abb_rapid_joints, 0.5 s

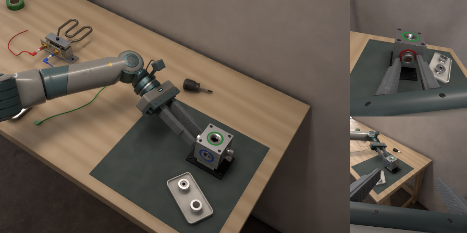R joints -14 58 63 111 -71 87 -25, 440 -563 334, 73 54 -43, 57 -82 -7, 128. L joints 62 4 -65 44 -55 66 -65, 695 -172 64, -20 -92 -35, -93 7 36, 37. Torso joints 724. Camera 125 -377 906, 56 26 -78, 48 -87 5
T_ROB_R: MoveAbsJ [-13.9,58.0,63.5,110.8,-70.6,87.4,-25.0], vmax, fine, tool0;
T_ROB_R: g_MoveTo 128.0;
T_ROB_L: MoveAbsJ [62.1,3.8,-64.9,43.7,-54.8,66.3,-65.2], vmax, fine, tool0;
T_ROB_L: g_MoveTo 36.7;
Set_torso [724.3];

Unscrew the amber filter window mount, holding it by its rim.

T_ROB_R: MoveAbsJ [-13.9,58.1,63.4,110.5,-70.6,87.4,-25.2], vmax, fine, tool0;
T_ROB_L: MoveAbsJ [50.5,13.6,-61.5,73.8,-75.2,35.3,-103.5], vmax, fine, tool0;
